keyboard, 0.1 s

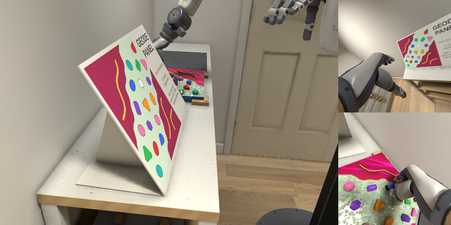R -62 350 1036, -3 100 -1, -97 -3 -23, 5, tips 15 33 124, 16 62 125, 7 45 63, -10 43 56, -22 42 51. L 250 94 585, -32 94 -13, 86 35 37, 96, tips 15 12 123, 21 -106 124, 4 -106 125, -13 -107 122, -28 -104 102. Base. Camera 1257, 1 45 89, 100 -2 0

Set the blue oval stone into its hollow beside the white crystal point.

R> f2 x5
